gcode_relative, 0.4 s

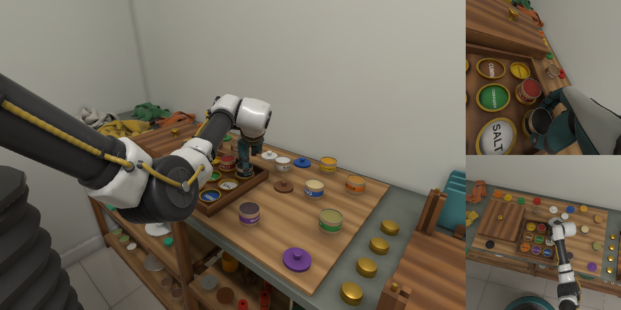R 571 -376 58, 0 0 -100, 97 26 0, 43, tips 16 16 124, 24 75 125, 6 74 125, -10 43 56, -22 42 51. Base. Camera -118 -500 456, 87 20 -45, 21 -98 -3

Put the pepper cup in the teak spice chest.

G91 G1 X-0.7 Y-2.0 Z15.4 A0.0 B0.0 C0.0 S57.7
M100 (thumb) -0.7 -21.8 1.7
M100 (index) 0.8 15.9 1.1
M100 (middle) 0.0 15.9 1.4
M100 (ring) 0.1 -0.1 1.6
M100 (little) -0.5 0.3 1.2
